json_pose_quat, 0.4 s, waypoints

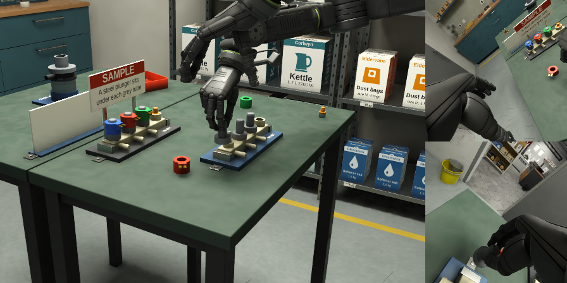R 570 112 100, 0 0 -100, 26 97 0, 11, tips 13 27 104, 20 50 105, 5 50 105, -8 33 50, -18 33 44. L 506 332 260, 0 0 -100, -100 0 0, 81, tips 13 10 103, 18 -89 104, 3 -90 105, -11 -90 102, -24 -88 86. Base. Camera 290 1024 447, 29 -88 -37, -95 -32 2
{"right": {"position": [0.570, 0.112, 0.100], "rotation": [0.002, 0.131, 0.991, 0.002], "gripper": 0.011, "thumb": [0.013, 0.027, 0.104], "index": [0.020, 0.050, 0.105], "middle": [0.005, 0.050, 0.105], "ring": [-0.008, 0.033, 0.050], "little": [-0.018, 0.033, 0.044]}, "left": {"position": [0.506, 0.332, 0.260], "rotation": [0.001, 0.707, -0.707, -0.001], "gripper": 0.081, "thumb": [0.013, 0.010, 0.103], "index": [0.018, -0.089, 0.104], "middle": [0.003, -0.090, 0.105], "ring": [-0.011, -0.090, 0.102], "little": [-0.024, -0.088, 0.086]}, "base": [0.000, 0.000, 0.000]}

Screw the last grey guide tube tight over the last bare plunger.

{"right": {"position": [0.570, 0.063, 0.112], "rotation": [-0.001, 0.012, 1.000, 0.004], "gripper": 0.000, "thumb": [0.015, 0.045, 0.097], "index": [0.019, 0.041, 0.102], "middle": [0.005, 0.041, 0.101], "ring": [-0.008, 0.034, 0.048], "little": [-0.018, 0.034, 0.044]}, "left": {"position": [0.506, 0.333, 0.260]}}
